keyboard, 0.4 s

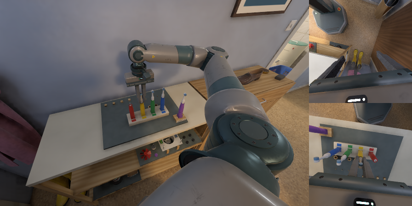R -70 434 470, -1 100 1, -94 -1 -34, 15. L -634 337 -116, 0 100 0, -72 0 -70, 128. Base. Head -44 44. Camera 594, 0 70 72, 100 0 0

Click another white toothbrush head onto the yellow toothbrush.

R> r5 w1 x15
